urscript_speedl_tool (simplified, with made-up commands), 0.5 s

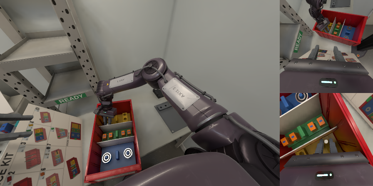R -212 593 296, -8 91 -40, -97 1 23, 19. L -385 309 147, 46 77 45, 46 23 -86, 50. Base. Head -24 45. Camera 644, 0 71 70, 100 0 0

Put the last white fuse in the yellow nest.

right: speedl(in_tool([0.075, -0.026, -0.210, -0.04, -0.07, 0.21]), a=5)
right: rq_move(211)
left: speedl(in_tool([-0.001, 0.000, 0.000, 0.00, 0.00, 0.00]), a=5)
left: rq_move(140)
set_base([0.000, 0.000, 0.000])
set_head([0.00, 0.00])
